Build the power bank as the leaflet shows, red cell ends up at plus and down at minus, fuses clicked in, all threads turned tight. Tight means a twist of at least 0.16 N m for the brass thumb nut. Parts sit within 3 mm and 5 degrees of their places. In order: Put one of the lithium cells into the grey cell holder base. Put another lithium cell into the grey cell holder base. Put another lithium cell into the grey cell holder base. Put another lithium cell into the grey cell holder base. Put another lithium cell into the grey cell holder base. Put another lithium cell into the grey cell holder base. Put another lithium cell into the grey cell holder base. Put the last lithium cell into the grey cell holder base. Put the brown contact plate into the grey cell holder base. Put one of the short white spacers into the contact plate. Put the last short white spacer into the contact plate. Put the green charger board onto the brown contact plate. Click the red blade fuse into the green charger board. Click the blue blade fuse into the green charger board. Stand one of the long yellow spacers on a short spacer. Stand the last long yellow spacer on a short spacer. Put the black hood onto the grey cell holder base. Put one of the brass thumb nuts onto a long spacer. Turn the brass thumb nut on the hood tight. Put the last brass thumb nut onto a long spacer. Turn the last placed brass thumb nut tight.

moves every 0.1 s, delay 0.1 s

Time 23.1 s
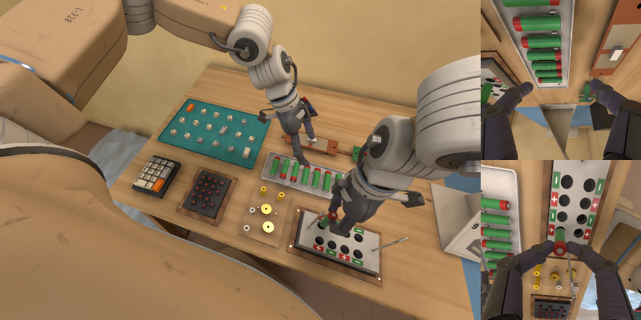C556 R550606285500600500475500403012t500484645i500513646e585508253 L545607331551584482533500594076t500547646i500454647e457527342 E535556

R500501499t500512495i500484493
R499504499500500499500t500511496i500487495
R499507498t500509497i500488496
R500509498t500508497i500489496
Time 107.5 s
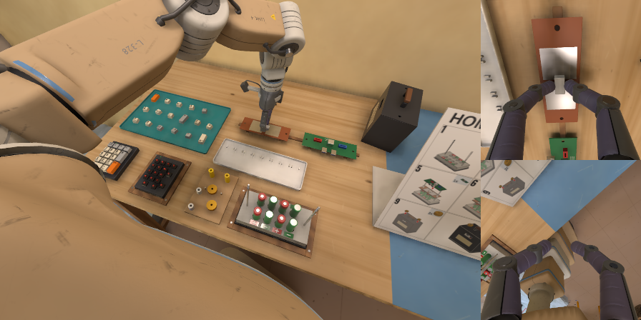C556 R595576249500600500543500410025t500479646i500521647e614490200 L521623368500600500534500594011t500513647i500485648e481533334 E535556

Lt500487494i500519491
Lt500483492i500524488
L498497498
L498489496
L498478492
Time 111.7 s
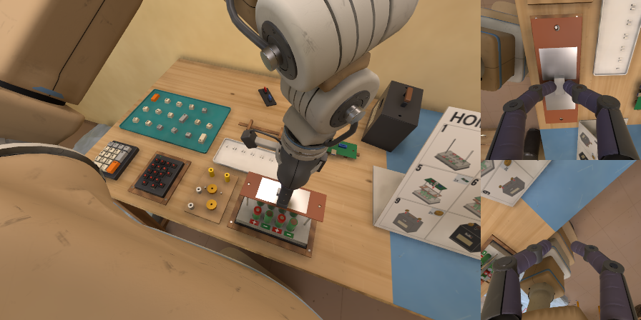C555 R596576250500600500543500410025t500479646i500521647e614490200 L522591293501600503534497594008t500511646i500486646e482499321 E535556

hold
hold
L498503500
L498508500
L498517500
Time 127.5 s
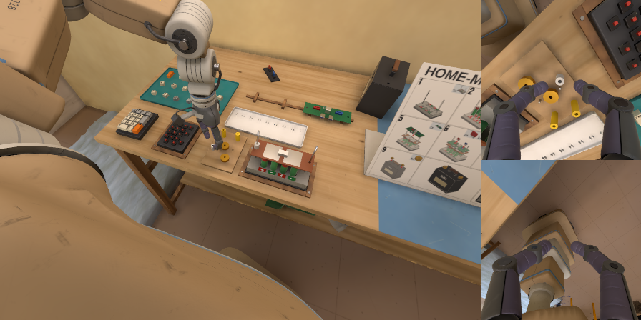C556 R596576250500600500543500410025t500479646i500521647e615490200 L479618347500600500442500582034t500525646i500475646e433522342 E535556

L501498499
hold
hold
hold
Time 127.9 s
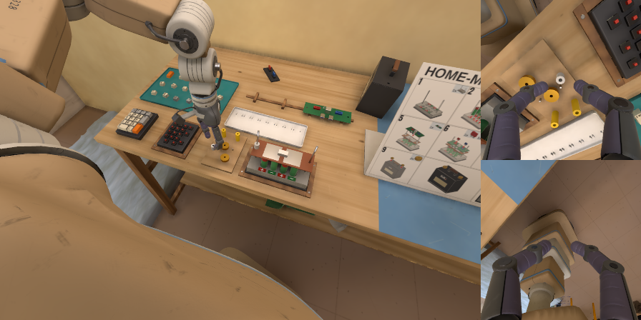C556 R596576250500600500543500410025t500479646i500521647e615490200 L479618347500600500442500582034t500525646i500475646e433522342 E535556

L500501499t500496500i500504500
L500504499
L499509499t500496500i500504500
L499511499t500496500i500504500
L500509498t500496500i500504500
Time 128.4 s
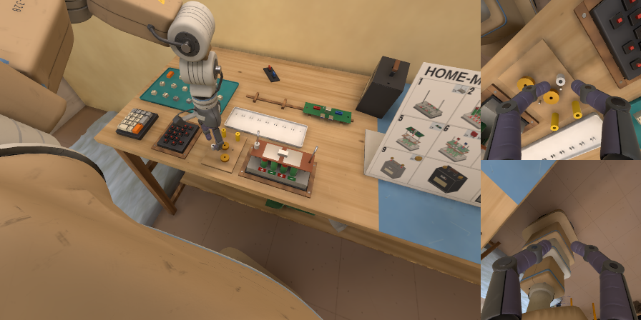C556 R596576250500600500543500410025t500479646i500521647e615490200 L479621347500600500442500582026t500522646i500479646e434523342 E535556

L500506499t500496500i500504500
L499503499t500496500i500504500e500507501
L499500499t500496500i500504500e497509501
Lt500496500i500504500
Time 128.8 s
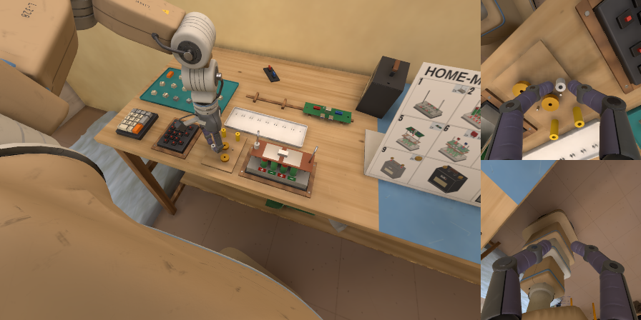C556 R596576250500600500543500410025t500479646i500521647e615490200 L479624347500600500442500582017t500516646i500483646e434526343 E535556

Lt500496500i500504500
Lt500498500i500501500
Lt500496498i500506497
L500497499t500492496i500514494
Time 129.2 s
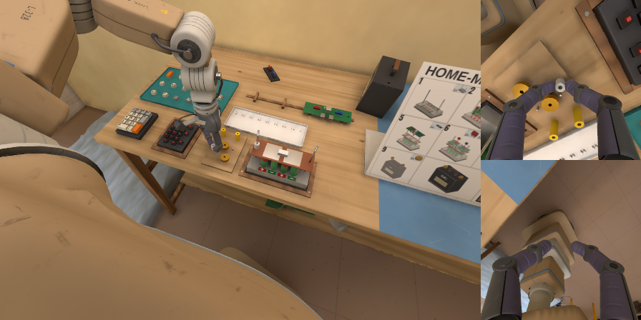C556 R596575250500600500543500410025t500479646i500521647e614489200 L479624347500600500442500582011t500513646i500486647e433527343 E535556

L500490499t500488494i500519491
L500480499t500489495i500518492
L501466498
L504454497500501500500
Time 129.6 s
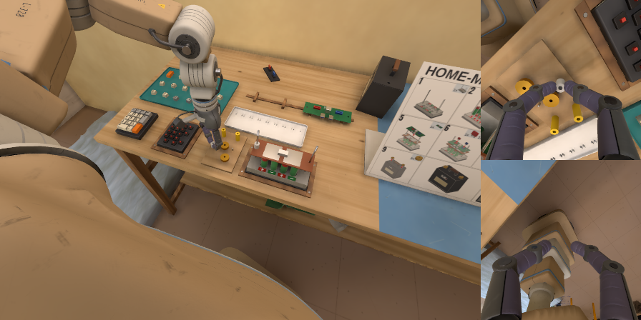C556 R596575250500600500543500410025t500479646i500521647e614489200 L479620347500600500442500582008t500512645i500487646e433525342 E535556

L515448494500502500500e510467493
L528447489500504500500e525460491
L544448483500507500500e542456487
L555452479500508500500e553459483
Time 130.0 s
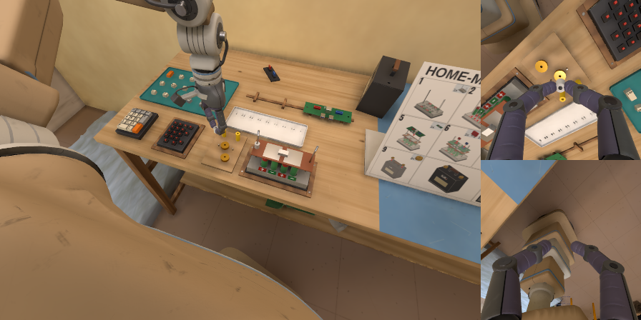C556 R596575250500600500543500410025t500479646i500521647e615489200 L486600345500600500445500583007t500512645i500488645e436512339 E535556

L559466477499509501500e558473483
L561480476499510500500e560487484
L562491476500510500500e561496482
L561497476500509499500e559501479
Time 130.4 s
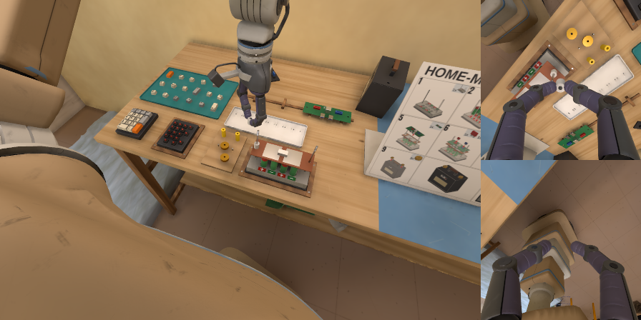C555 R596576250500600500543500410025t500479646i500521647e614489200 L510585336499600500456500590007t500512645i500488645e458499333 E535556

L560499476500509499500
L557499478500509499500
L547500482500508499500
L534500486500506499500
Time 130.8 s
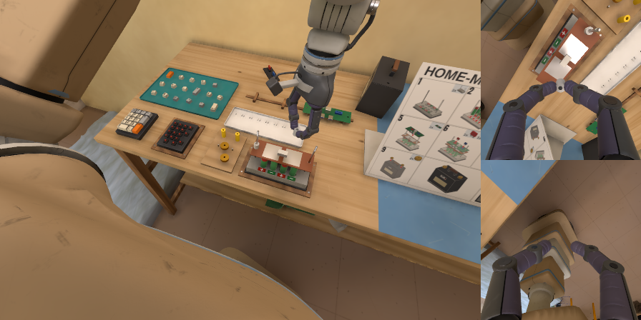C555 R595576250500600500543500410025t500479646i500521647e614489200 L535585327499600500468500595007t500512645i500488645e483501322 E535556

L518502493
L506503497
L500502500
hold
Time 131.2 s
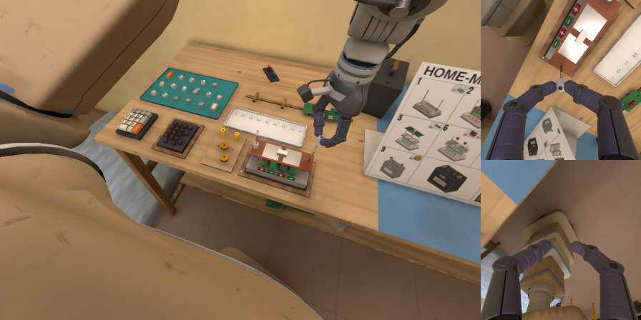C555 R595576250500600500543500410025t500479646i500521647e614489200 L545586323499600500474500596007t500512645i500488645e492503315 E535556

hold
hold
hold
hold
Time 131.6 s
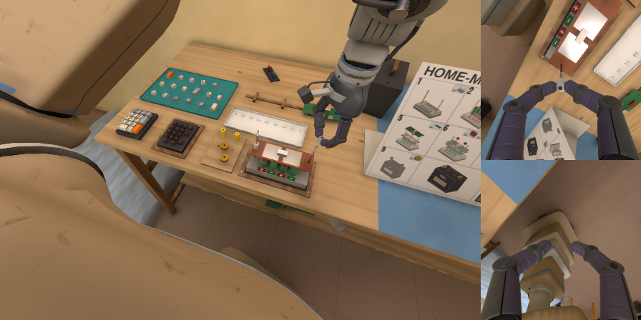C555 R595576250500600500543500410025t500479646i500521647e614490200 L546586323500600500473500596007t500512645i500488645e492503315 E535556

L496499500
hold
hold
hold
L498502500500500499500
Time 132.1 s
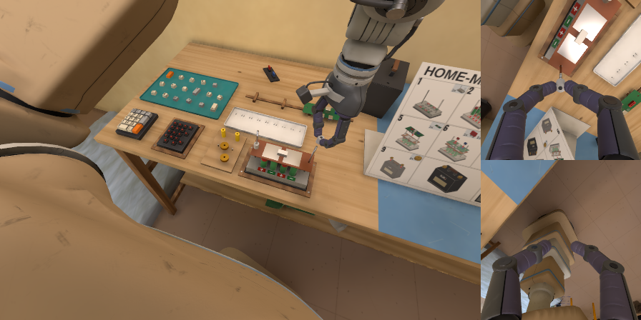C555 R595576250500600500543500410025t500479646i500521647e614489200 L545587323500600500473500596007t500512645i500488645e491503316 E535556

L497505500
L497506500499500499500
L498505500
L499503499
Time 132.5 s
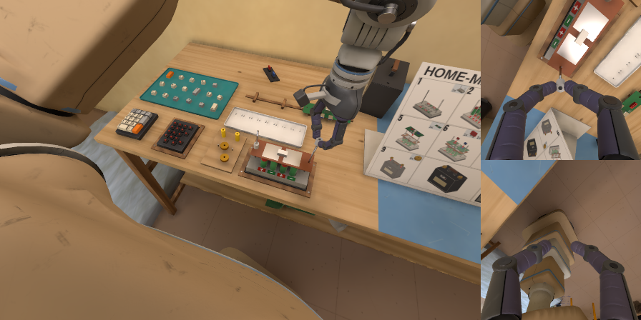C555 R595576250500600500543500410025t500479646i500521647e614489200 L545589323501600499473501596007t500512645i500488645e491504317 E535556

hold
hold
hold
L498501500
L498503500
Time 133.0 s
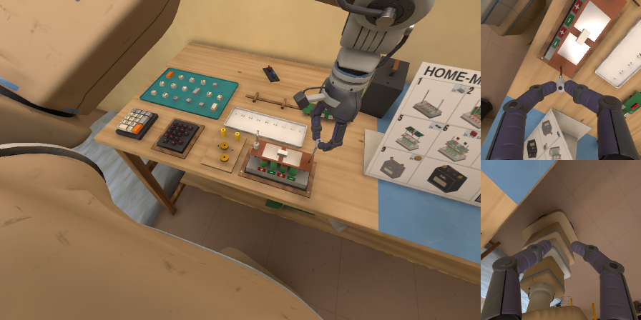C555 R595576250500600500543500410025t500479646i500521647e614490200 L545589323501600499474501596007t500512645i500488645e491505318 E535556

L498504500
L498504500
hold
L498500499
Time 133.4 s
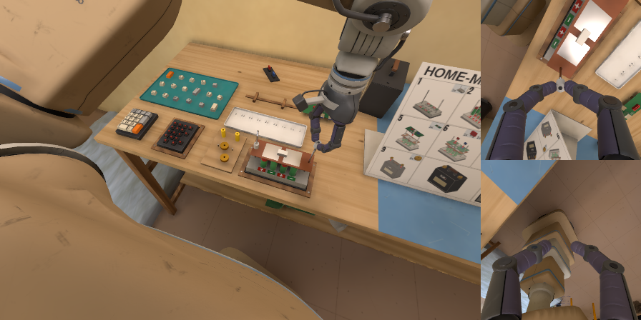C555 R595576250500600500543500410025t500479646i500521647e614490200 L545591323501600499474501596007t500512645i500488645e491506318 E535556

hold
hold
L498503499
L498508499
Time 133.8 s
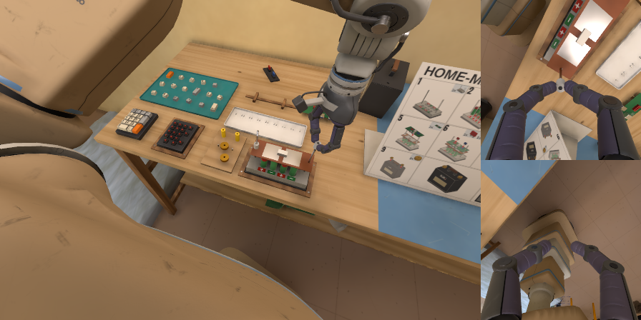C555 R595576250500600500543500410025t500479646i500521647e614490200 L545592323501600499474501596007t500512645i500488645e491506318 E535556

L498516500
L498522500
L498525499
L499525499
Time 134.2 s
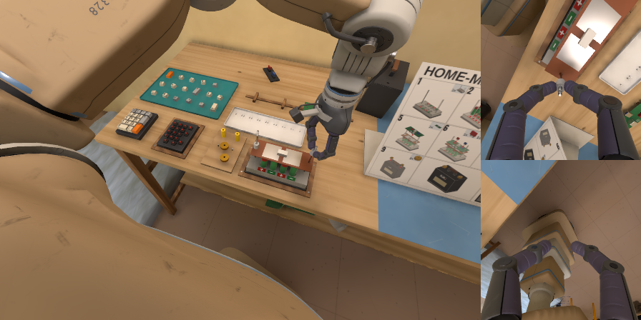C555 R595576250500600500543500410025t500479646i500521647e614490200 L545600323500600499474501596007t500512645i500488645e492510320 E535556

L499518500
L498511500
L498505499
hold
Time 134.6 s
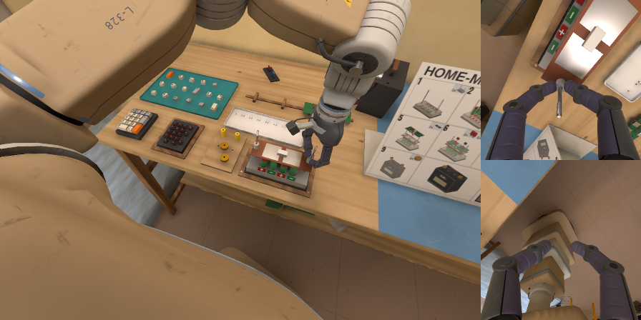C555 R595576250500600500543500410025t500479646i500521647e614489200 L545607323501600499474501596007t500512645i500488645e493516321 E535556

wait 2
Li500516493
L498498500t500495498i500508497
L498496500t500501500i500499500
L498490500t500502500i500498500
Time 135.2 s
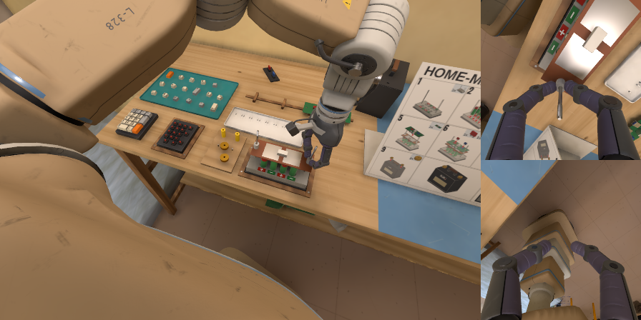C555 R595576250500600500543500410025t500479646i500521647e614490200 L545607323501600499474501596008t500512645i500487646e493516321 E535556

L499481500t500504500i500496500
L499462499t500512500i500488500e498476490
L498447499501500500500t500513501i500488501
L497449499501500501500
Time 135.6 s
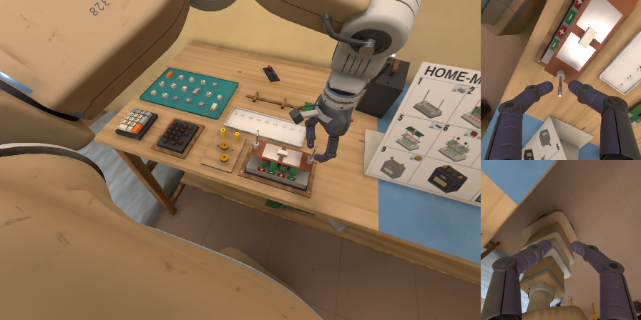C556 R595576250500600500543500410025t500479646i500521647e614489200 L545596323501600499473501596025t500521645i500479646e492510319 E535556

L498462499
L499479499
hold
hold
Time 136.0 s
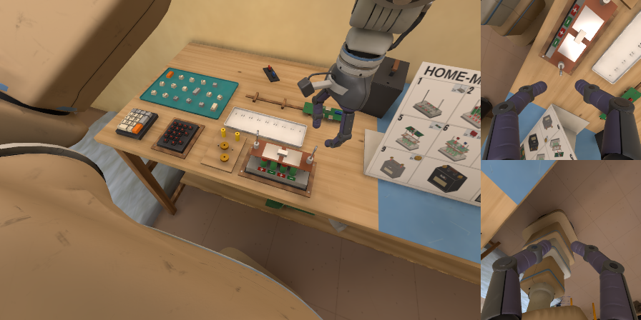C555 R595576250500600500543500410025t500479646i500521647e614489200 L545582323500600500473500596037t500527646i500473647e490501315 E535556

hold
B500500499
B501505491
B504514476
B507524460
